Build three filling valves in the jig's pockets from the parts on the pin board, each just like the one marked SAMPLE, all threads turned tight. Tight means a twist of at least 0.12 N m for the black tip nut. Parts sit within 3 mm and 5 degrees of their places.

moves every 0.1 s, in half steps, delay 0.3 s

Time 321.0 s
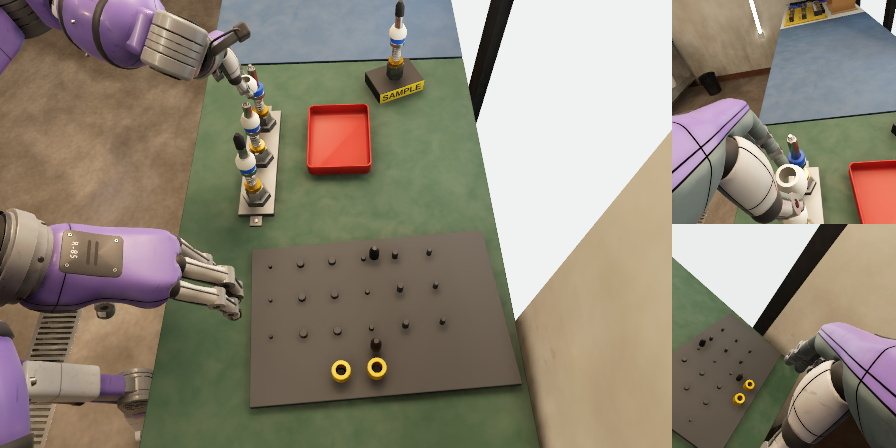C559 R456607294500600500598500518096t515488623i521606624m504606625r487607622e446586221 L454648412532594512535500406018t515476625i515431626m506457568r490458560e381605411

L484506535502494500500
L491504520
L495502509
hold
L500500500
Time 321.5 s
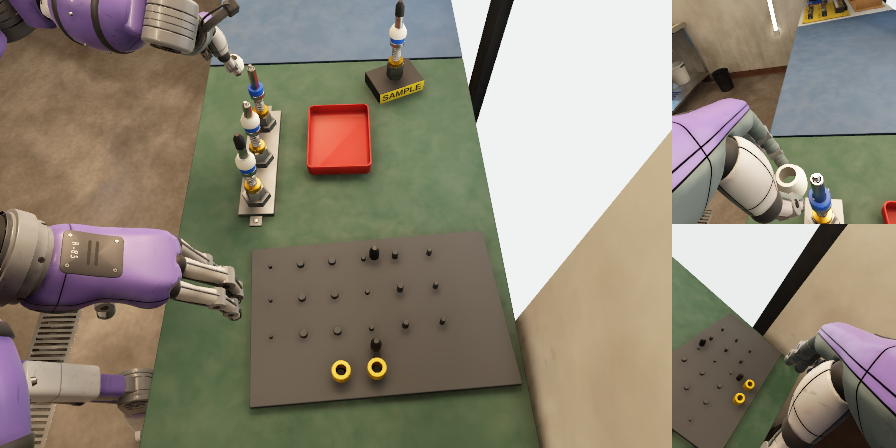C559 R456607294500600500598500518096t515488623i521606624m504606625r487607622e446587221 L446652428531594514542500409018t515476625i515431626m506457568r490458560e369609414

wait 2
L509500503
L515500508
L524500510
L528502511
L526502510
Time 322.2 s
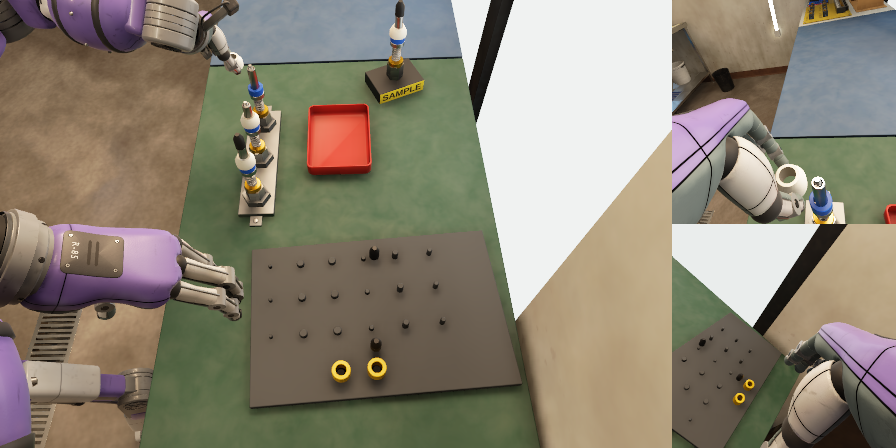C559 R456607294500600500598500518096t515488623i521606624m504606625r487607622e446587221 L447652429531594515542500409018t515476625i515431626m506457568r490458560e370609414

L517504507
L509510503
L502516502
L500520500
L500522500e500498500
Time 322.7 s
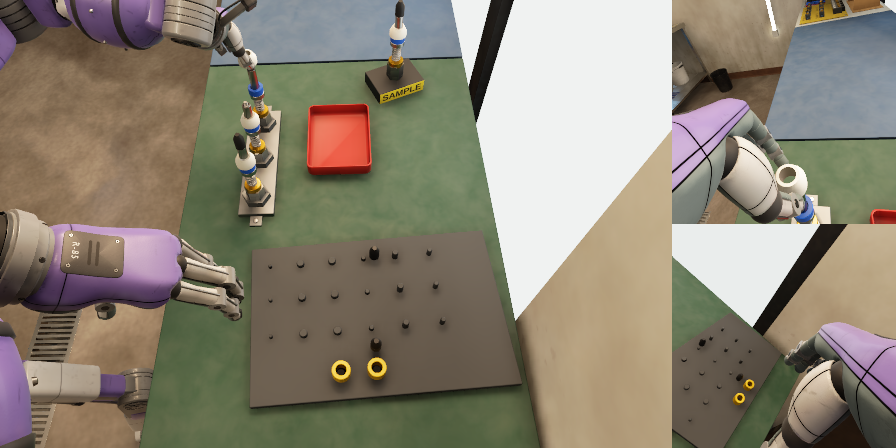C559 R456607294500600500598500518096t515488623i521606624m504606625r487607622e446586221 L453652432531594514542500409018t515476625i515431626m506457568r490458560e374608413

L500524500
L500528500
L498540500
L500546500
L500540500
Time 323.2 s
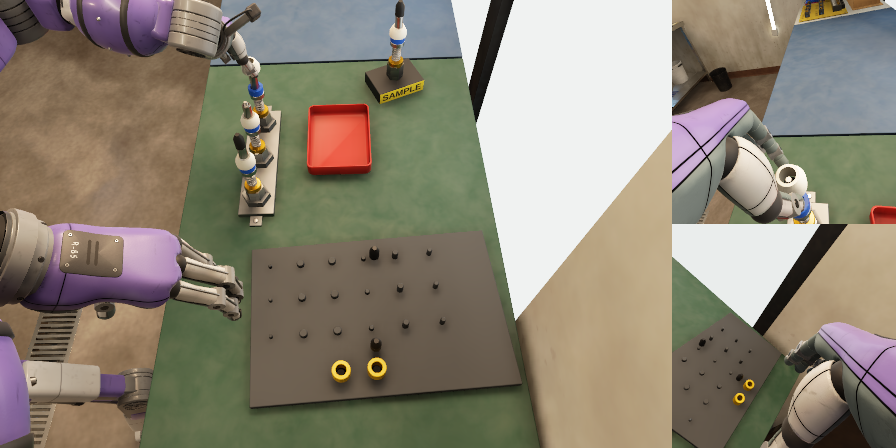C559 R456607294500600500598500518096t515488623i521606624m504606625r487607622e446586221 L453657432531594515542500409018t515476625i515431626m506457568r490458560e375609413

L500526498
L500512500
L500504500
hold
hold
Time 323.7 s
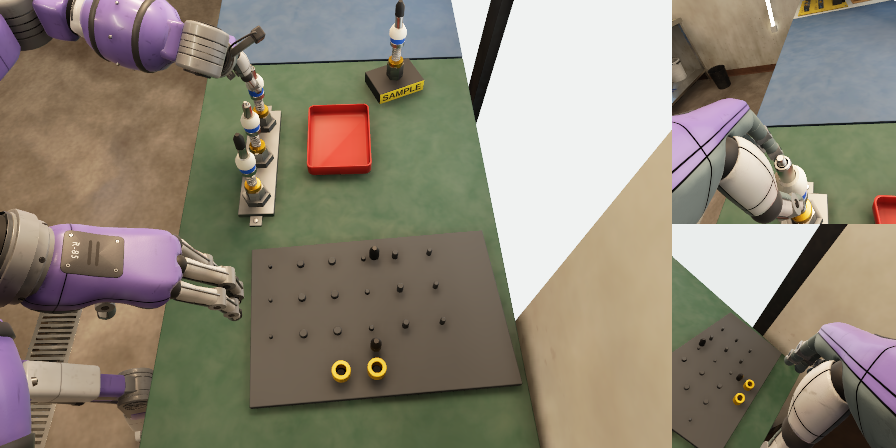C559 R456607294500600500598500518096t515488623i521606624m504606625r487607622e446586221 L453667432531594515542500409018t515476625i515431626m506457568r490458560e375611413

L500500500500498500500t500497499i500503499
Lt499500500i500501500
Lt500501500i500499500
Lt500502500i500498500
Lt500502500i500498500
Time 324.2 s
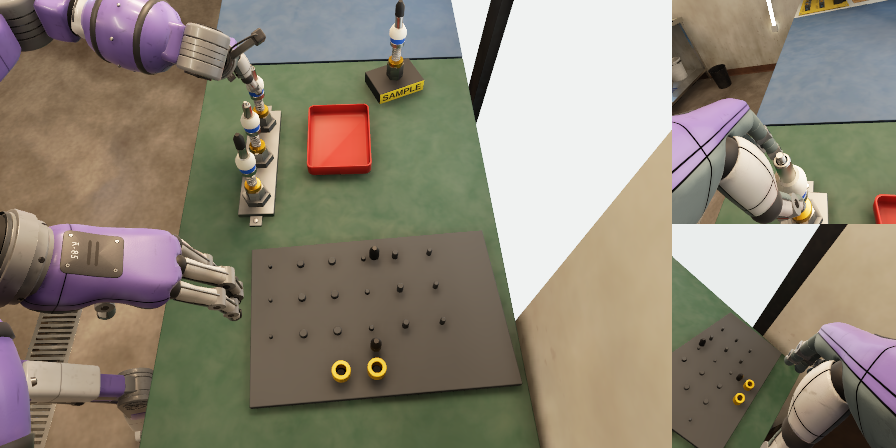C559 R456607294500600500598500518096t515488623i521606624m504606625r487607622e446586221 L453668432531594515543500410018t515477625i514431626m506457568r490458560e376612413

Lt500503500i500497500
L500500500500502500500t500505500i500494500m500500502r500501502
Lr500501504
Lm500500505r500501505
Lt501501500
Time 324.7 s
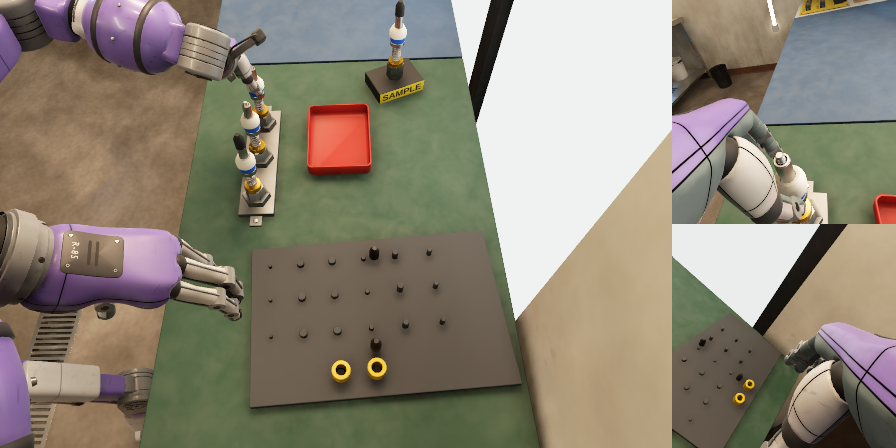C559 R456607294500600500598500518096t515488623i521606624m504606625r487607622e446586221 L453668432531594515543500410023t514480625i514427626m506457568r490459560e376612413

hold
Lt500503500i501496500m500500505
Lt500512501i502487501m499496521
Lt500521500i505481501m498475543
Lt500524498i506478498m500451544r500500501
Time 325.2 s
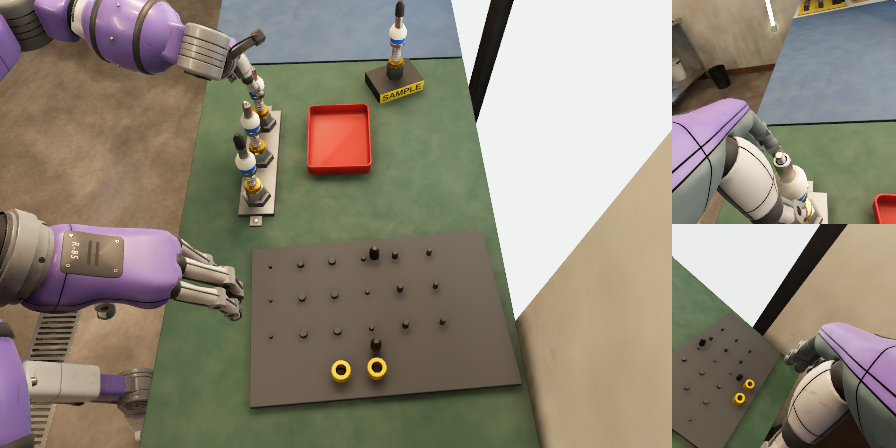C559 R456607294500600500598500518096t515488623i521606624m504606625r487607622e446586221 L453668432531594515542500409029t515483625i514422626m506457574r490460565e376612413

Lt500518497i507485497m501443528
Lm502460509
Lm501481500
hold
Lm500498500
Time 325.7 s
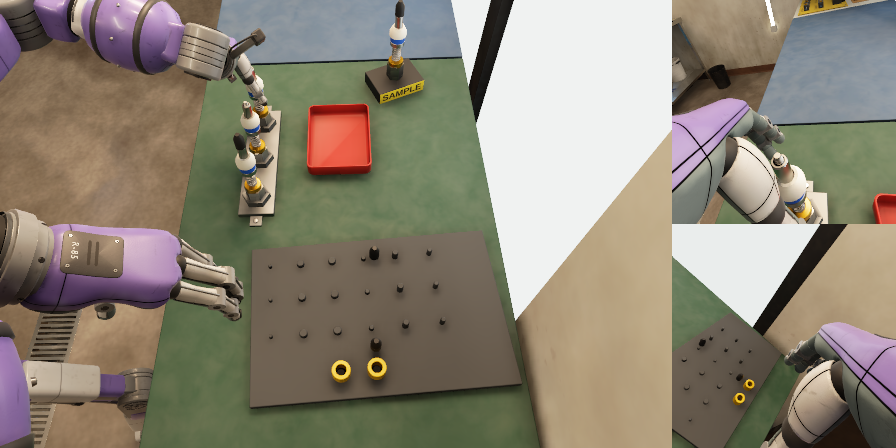C559 R456607294500600500598500518096t515488623i521606624m504606625r487607622e446586221 L453668432531594515542500409095t515510623i522396625m506405626r490460566e376612413

L500498500t500492501i500506501m500503500
L503480495t500486501i500512501m500509500
L508460488498502502500t500483501i500515501m500512500
L520440472499508504500t500485500i500513500m500512500
L529432457499512504500t500486500i500512500m500512500e529470491
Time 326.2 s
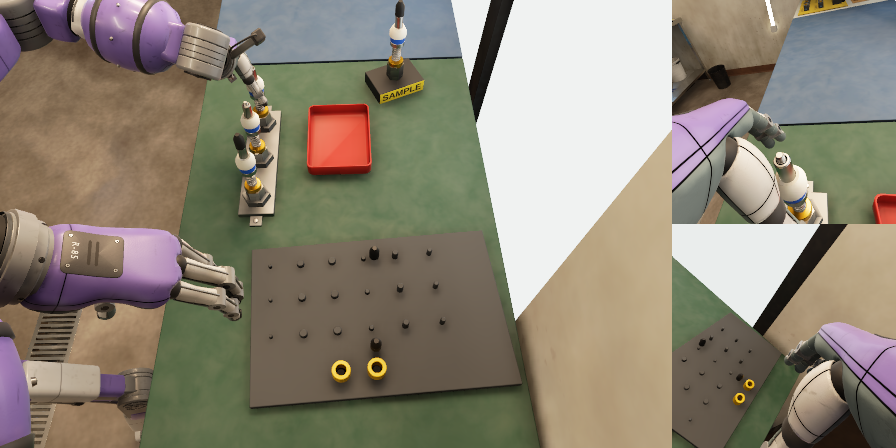C559 R456607294500600500598500518096t515488623i521606624m504606625r487607622e446586221 L453667432531594515542500409096t515508624i524398625m506396625r490460566e376612413

L539434443497514507500t500487500i500512500m500512500e538470487
L544444436497516509500t500488500i500512500m500512500e550472481
L549462429498518511500t500490500i500512500m500512500
L554476424497520509500t500492500i500507500m500512500
L554500422496520511500t500499500i500505500m500510500
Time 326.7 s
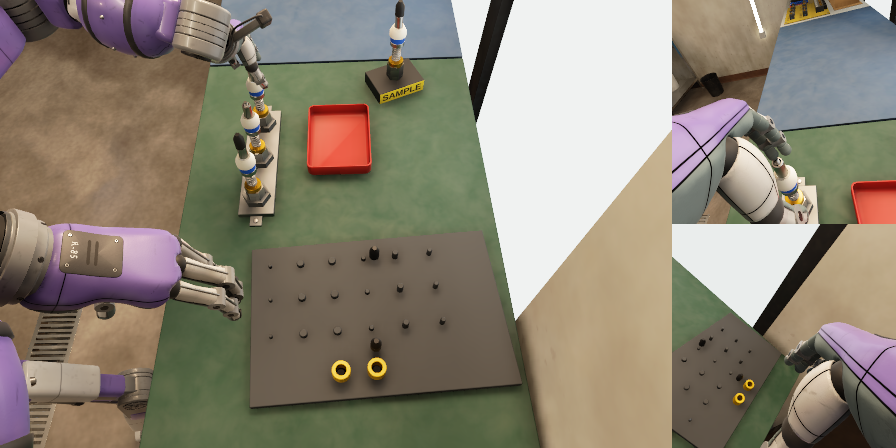C559 R456607294500600500598500518096t515488623i521606624m504606625r487607622e446586221 L460652422528595510534500406052t515485624i524420625m506416625r490460566e381606412

L555510420497522509500t500499500i500503500m500505500
L552522424497520509500i500501500m500501500e563494463
L552532424497520509500t501490499i500505499m500504499r500500498
L552536426499518508500t500498500i500501500m500501500r501500500
L550542427500518510500t501493499i500505499m500505499r500500499
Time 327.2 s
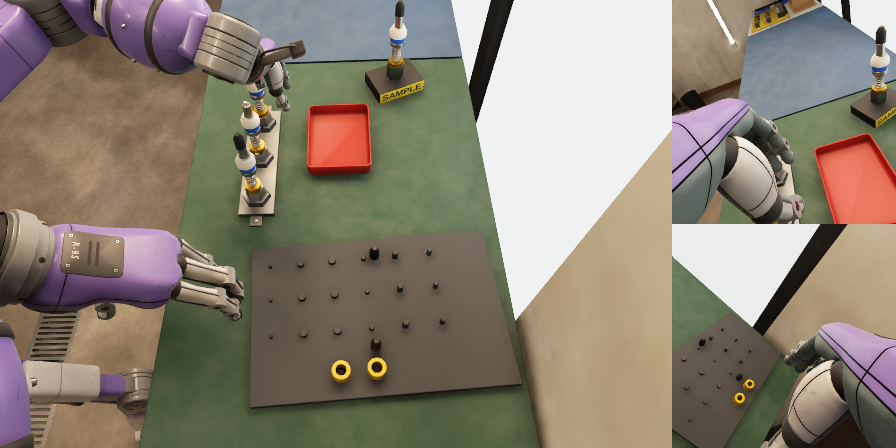C559 R456607294500600500598500518096t515488623i521606624m504606625r487607622e446586221 L473649401521598504516500401032t515477624i524431625m506430625r490460566e397603404

L549546429500518510500t500503501i500498501m500499501r500500501
L549550429499520508500e556518448
L547550431499518506500e550516447
L545550431501518508500i500499500m500499500
L545554431501518508500
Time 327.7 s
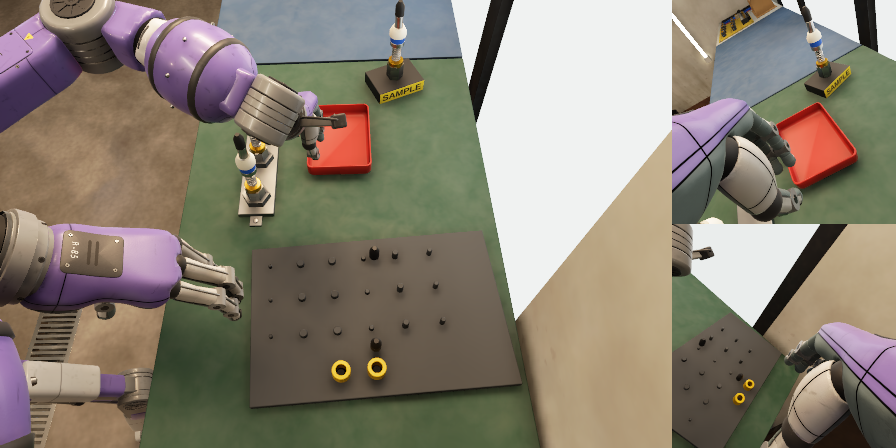C559 R456607294500600500598500518096t515488623i521606624m504606625r487607622e446586221 L486660382512599500500500400024t515472624i524433625m506433625r490460566e413605393

L546558433501518508500
L546556435501516506500
L542552438501516506500
L534544448501514506500
L526532461501510504500
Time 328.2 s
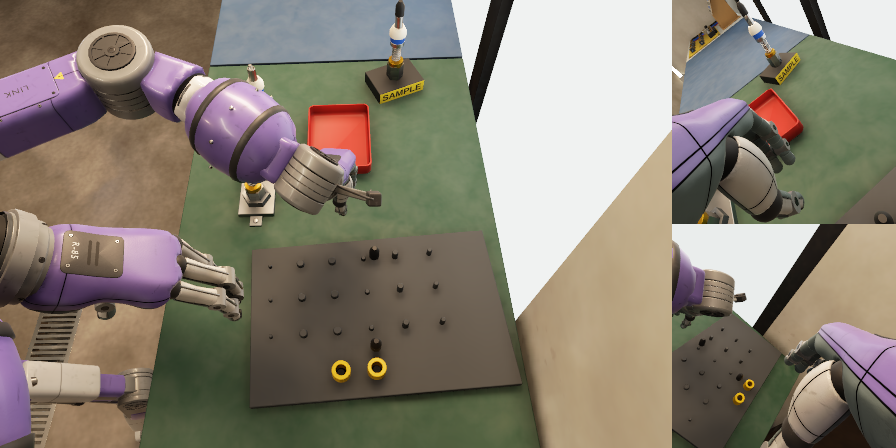C559 R456607294500600500598500518096t515488623i521606624m504606625r487607622e446586221 L498674364504600499484500401029t515475625i524431626m506431625r490460566e425612377

L517518479
L508512488500502500500
hold
hold
hold
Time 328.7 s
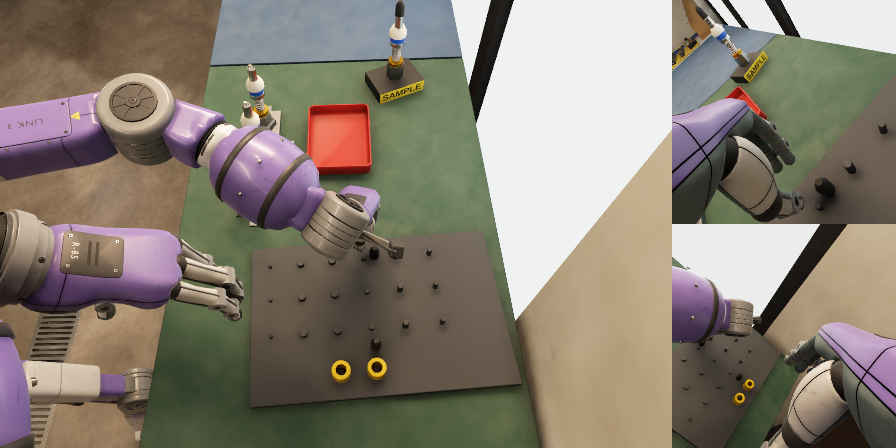C559 R456607294500600500598500518096t515488623i521606624m504606625r487607622e446586221 L505683353500600500475500403029t515475625i524431626m506431625r490460566e432619361

L511512494
L522526488
L522538488
L515540493
L508536497
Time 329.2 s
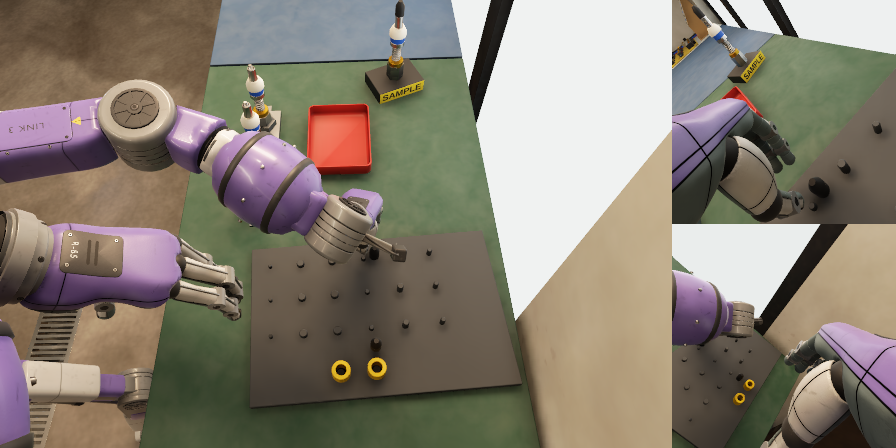C559 R456607295500600500598500518096t515488623i521606624m504606625r487607622e446586221 L507685352500600500475500403029t515475625i524431626m506431625r490460566e432620360

L504528497
L500514500
L500504500
hold
hold
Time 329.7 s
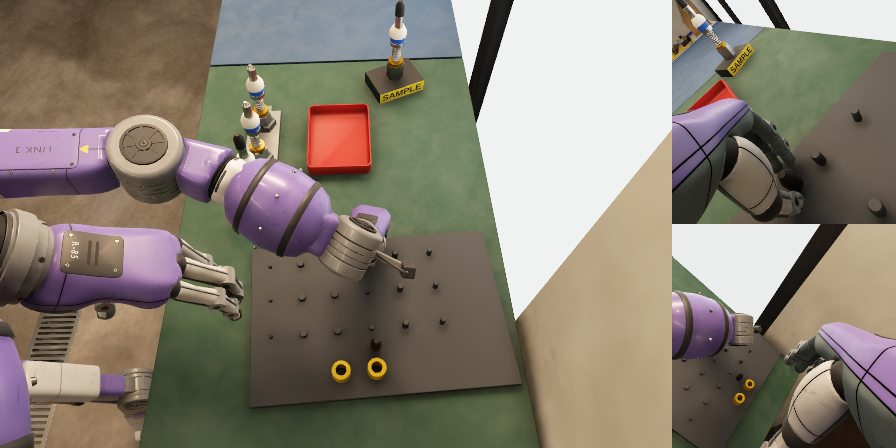C559 R456607294500600500598500518096t515488623i521606624m504606625r487607622e446586221 L510694351500600500475500403029t515475625i524431626m506431625r490460566e434627351

Lt500496500i500504500m500503500
Lt500494500i500506500m500505500
Lt500494500i500506500m500505500
Lt500495500i500506500m500506500
Lt500495500i500506500m500505500
Lt500495500i500506500m500506500
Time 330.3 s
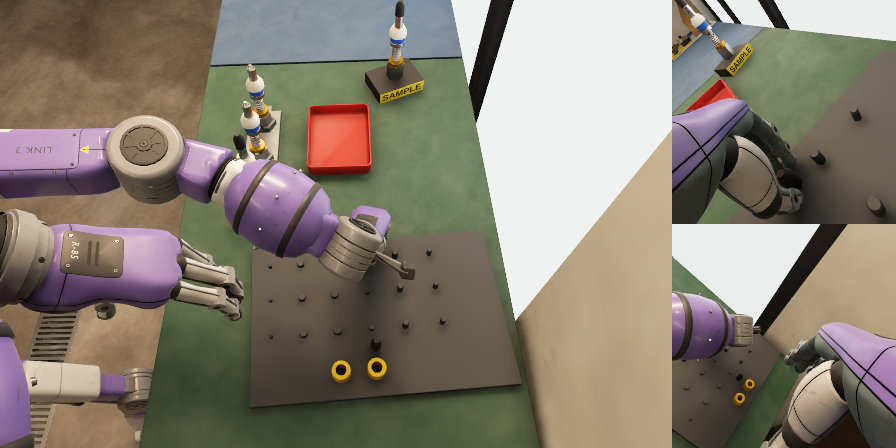C559 R456607294500600500598500518096t515488623i521606624m504606625r487607622e446586221 L510694351500600500475500403020t515471625i524436626m506435626r490460566e434627351

Lt500500499i500502500m500506500
Lt500497499i500503499m500501499
Lt500492497i499504498m500502498r500500499
Lt501486497i499506498m500503498r500500497
Lt502485496i499507498m500505498
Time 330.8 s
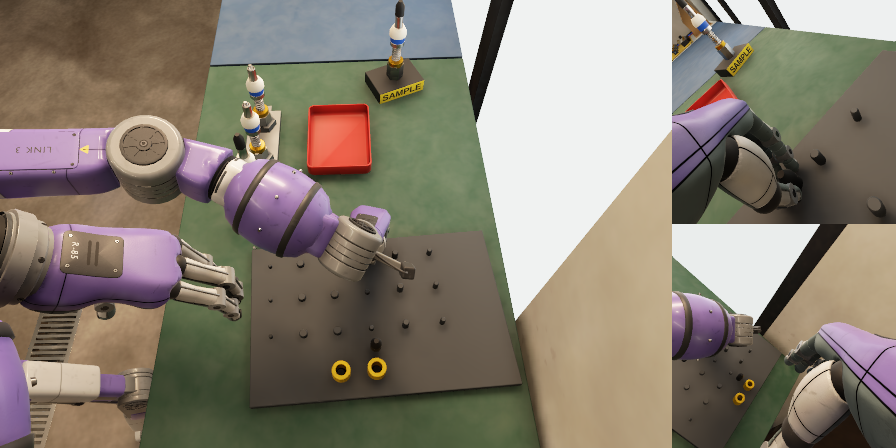C559 R456607294500600500598500518096t515488623i521606624m504606625r487607622e446586221 L510694351500600500475500403012t515468625i524441626m506442626r490460566e434626351

L500498500r500500497
L500492500t502488496r500500497e503488504
L497480505i498508497
L488466512r500500497
L472450527
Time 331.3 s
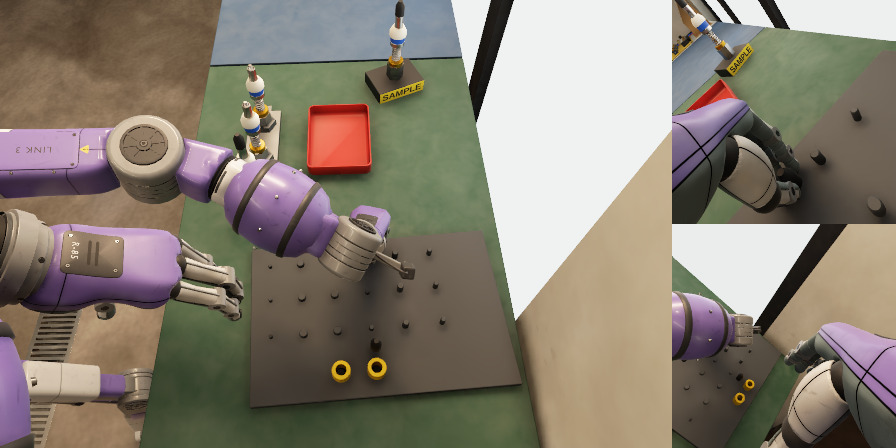C559 R456607294500600500598500518096t515488623i521606624m504606625r487607622e446586221 L510694351500600500475500403010t515466625i525441626m506441625r490460563e434626351

L454444542r500499497
L443438556500498500500
L436438564500496502500e454452597
L432440564r500499498e450454588
L430440567500496502500e443458585
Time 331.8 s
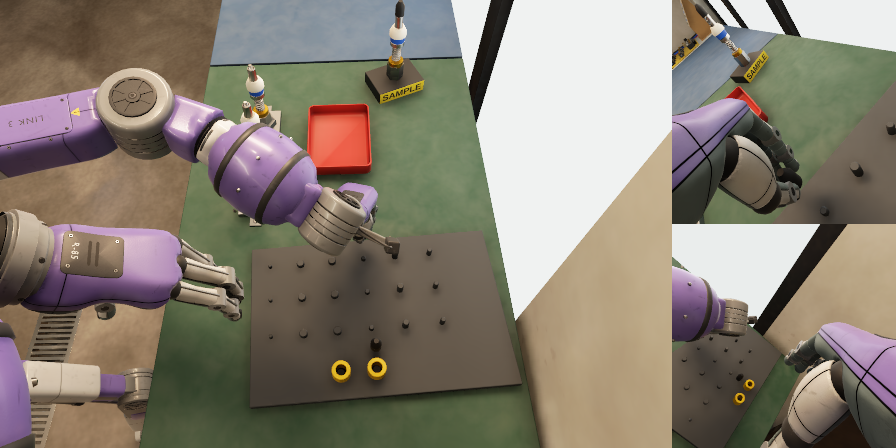C559 R456607294500600500598500518096t515488623i521606624m504606625r487607622e446587221 L503683358501600500475500403010t515466624i525441626m506441625r490459558e431619364

L430444567e436464580
L430448567498496502500
L430446567
L428448569500496502500
L430448567
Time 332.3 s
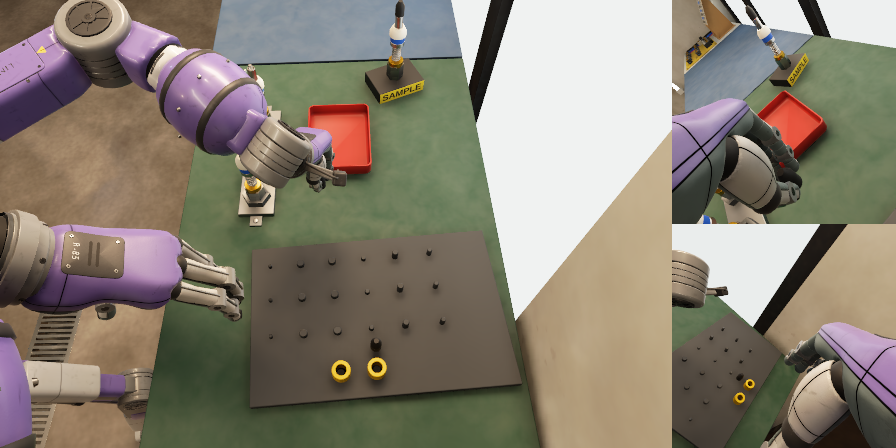C559 R456607294500600500598500518096t515488623i521606624m504606625r487607622e446587221 L485667375501600500477501403010t515466624i525441626m506441625r490458556e417608388

L428450569500496502500
L427456569e417486547
L427464569500496500500
L428478567
L435494562500498502500
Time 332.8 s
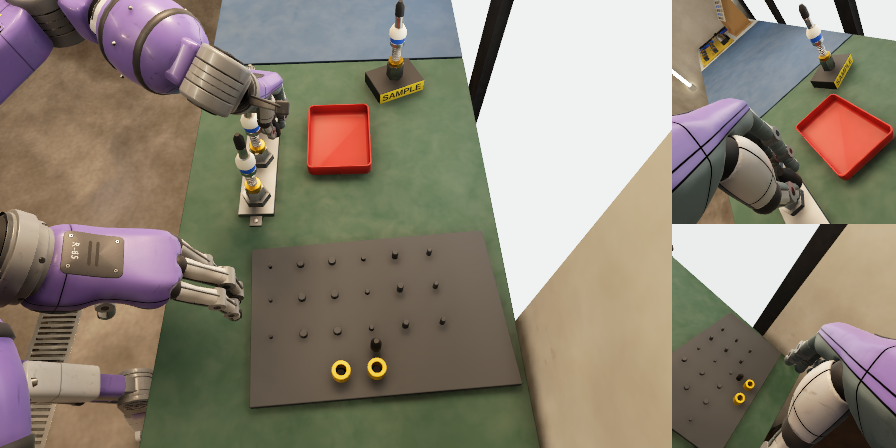C559 R456607294500600500598500518096t515488623i521606624m504606625r487607622e446586221 L464653394500600500480500402010t515466624i525441626m506441625r490458556e393602406

L449502549500498502500
L467506532
L483506517
L491504510
Lt503488496m499506497r500499500
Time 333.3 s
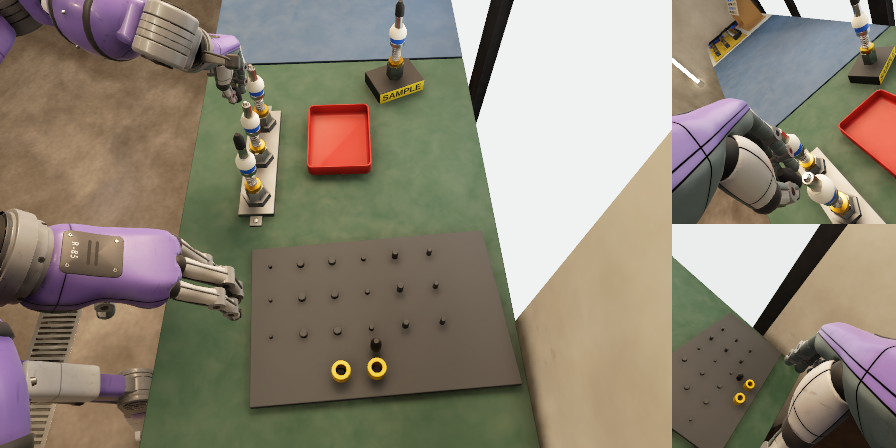C559 R456607295500600500598500518096t515488623i521606624m504606625r487607622e446586221 L450650408500600500482500402010t515466624i525441626m506441625r490458556e377604413

hold
hold
L506500499
L514500498i498509497m500504498
L520500497
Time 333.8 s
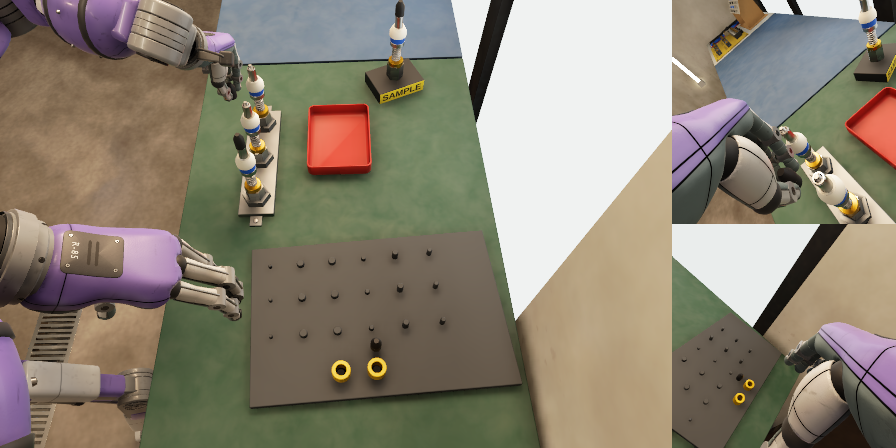C559 R456607294500600500598500518096t515488623i521606624m504606625r487607622e446586221 L448651409500600500482500402009t516466624i525441626m506442625r490457556e373605413

L523502494
L520502497
L514502498
L506506499
L502510500
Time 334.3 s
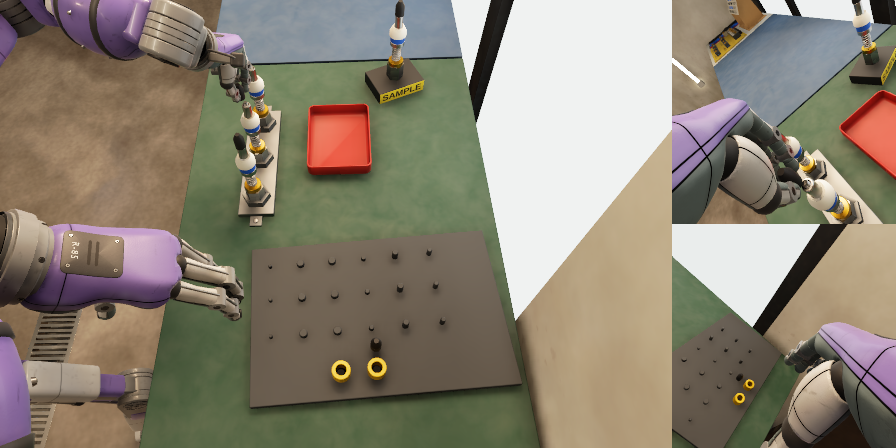C559 R456607294500600500598500518096t515488623i521606624m504606625r487607622e446586221 L452651409500600500482500402009t516466624i525441626m506442624r490457556e377605413

L500514500m501503499
L500514500
hold
L500502500
hold
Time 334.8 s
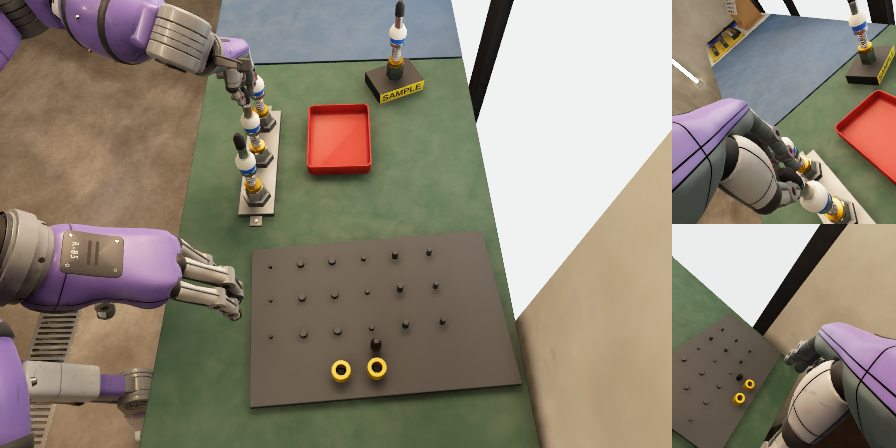C559 R456607294500600500598500518096t515488623i521606624m504606625r487607622e446586221 L453654409500600500482500402009t516466624i525441626m506442625r490457556e379605412

hold
L500500498500506500500
L500500498500520500500
L500500498498554500500e453506512
L498500500498588500500
L496500501500604500500
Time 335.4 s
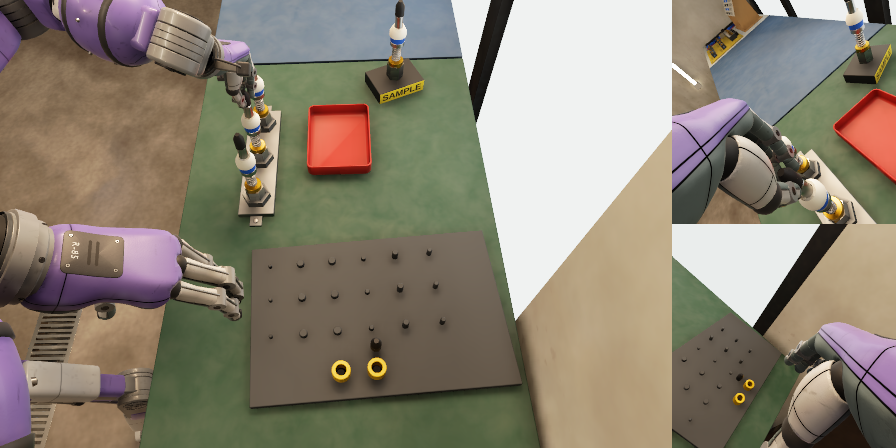C559 R456607294500600500598500518096t515488623i521606624m504606625r487607622e446586221 L453654408500600500479500402009t516466624i525441626m507442625r490457556e378606412

L496500501500608500500
L498500500500606500500
L500500502500604498500
L500500502498600498500
L498500502498598498500
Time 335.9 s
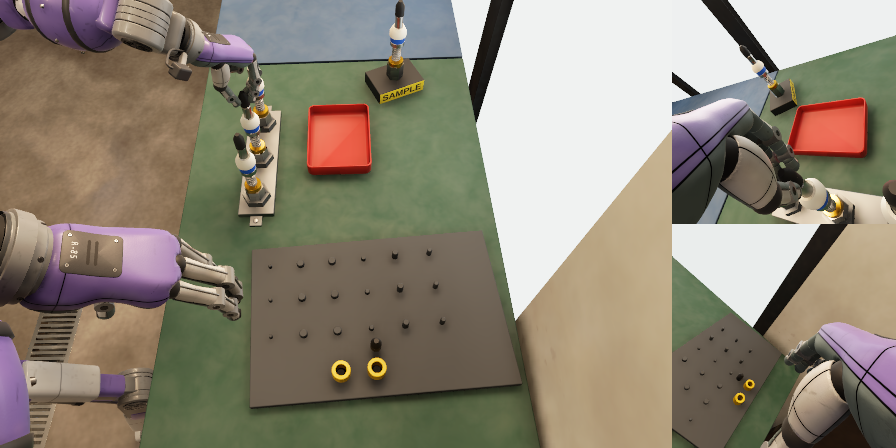C559 R456607295500600500598500518096t515488623i521606624m504606625r487607622e446586221 L453654408499600500415499448009t516466624i525441626m507442625r490457556e361610415

L500500502500598500500
L500500502500598500500e543488501
L502500500500578498500
L502500500500542498500t500488497i497510497
hold
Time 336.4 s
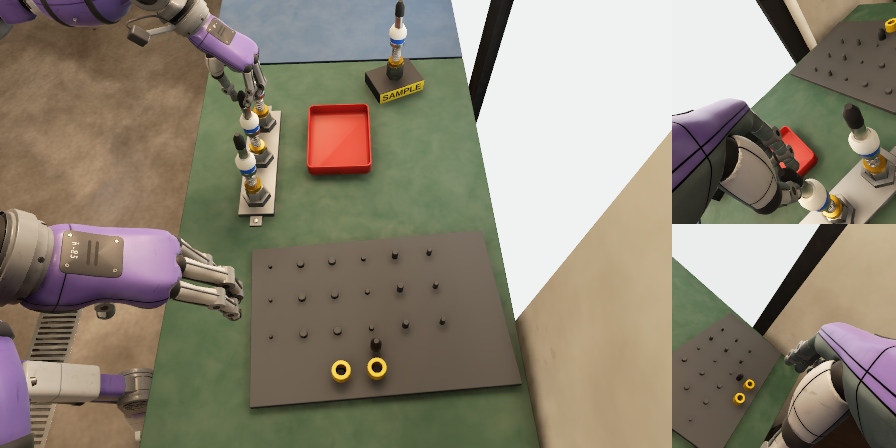C559 R456607294500600500598500518096t515488623i521606624m504606625r487607622e446586221 L453654409499600500406499533009t516466624i525441626m507442625r490457556e357611415

hold
hold
L500500500500494500500t501493498i499505498m500501499
L500500500500486500500t500499500i500501500m500501500
L498500500500466500500t500501500i500499500m500499500
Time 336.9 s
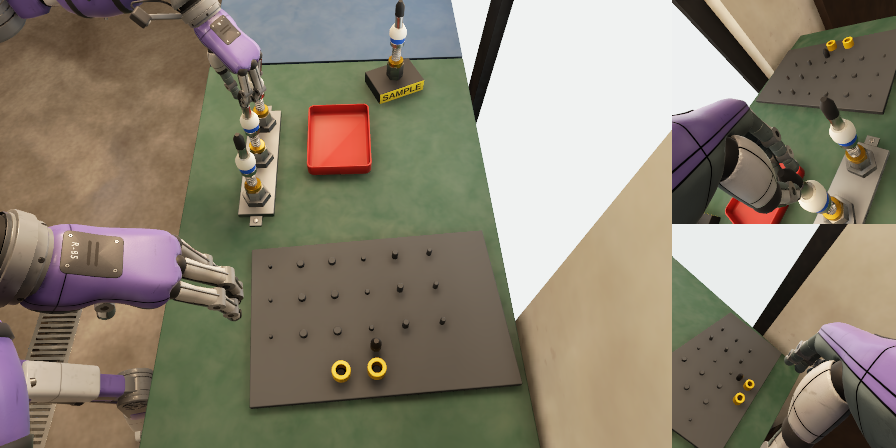C559 R456607294500600500598500518096t515488623i521606624m504606625r487607622e446586221 L453654409500600500418500557009t515466625i524442626m507442625r490457556e362610415

L498500500500442500500t500502500i500498500m500499500
L500500498500422500500t501502500i500498500m500498500
L500500498500412500500t501502500i500497500m500497500
L500500498500406500500t500505500i499493500m500493500r500501503
L502500498500404500500t500504499i499495499m500493499r500502506
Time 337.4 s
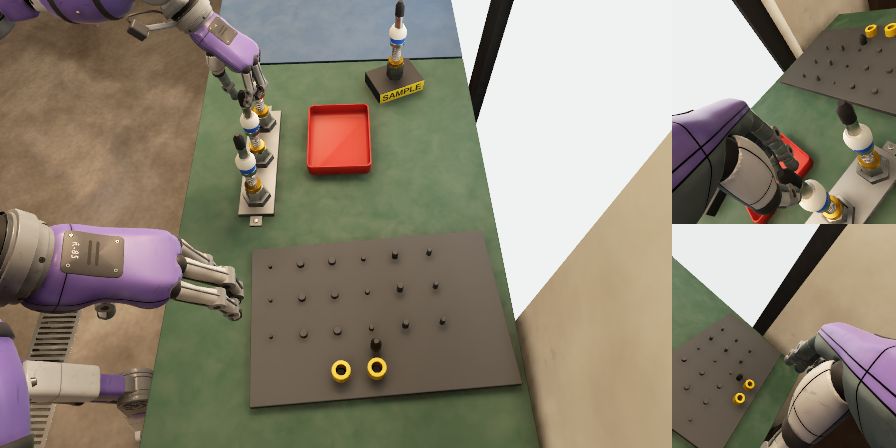C559 R456607294500600500598500518096t515488623i521606624m504606625r487607622e446586221 L453654409500600500404500528014t515469625i525439626m507440625r490457556e358610415

L502500500500398500500t500502499m500494499r500503507
Re498500500 L504500499500394500500m500499500r500501506e557482499
L504500499500392500500m500501501r500501504
L502498502502390500500m500502501
L500500502500392502500e598474481
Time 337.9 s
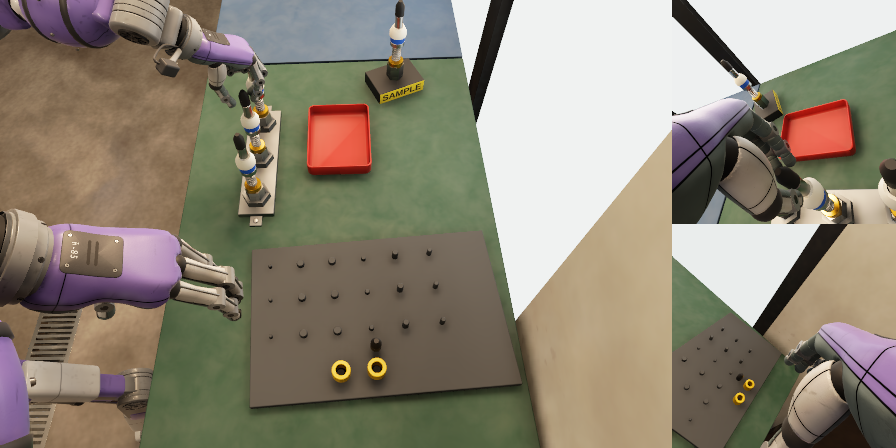C559 R456607294500600500598500518096t515488623i521606624m504606625r487607622e446586221 L453655408499600499416499446025t515473624i524434625m507432624r490460562e358611415

L502500500500394502500r500500501
L502498500500392502500e594480470
L502502500500392502500e593474462
L500500500500420502500e564470469
L500498500502458502500
